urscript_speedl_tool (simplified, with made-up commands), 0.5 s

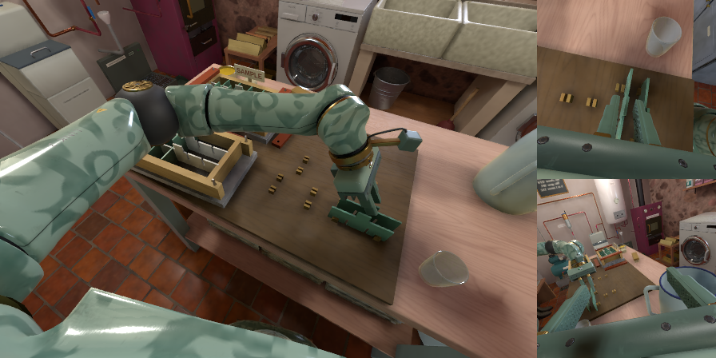R 548 187 149, -65 13 75, 75 1 66, 110. L 211 384 219, 51 82 -27, -48 0 -88, 20. Base. Camera 462, 0 81 59, 100 0 0

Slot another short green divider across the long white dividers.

right: speedl(in_tool([0.000, 0.000, 0.000, 0.00, 0.00, 0.00]), a=5)
right: rq_move(0)
left: speedl(in_tool([-0.005, 0.001, 0.007, 0.00, 0.00, 0.00]), a=5)
left: rq_move(254)
set_base([0.000, 0.000, 0.000])
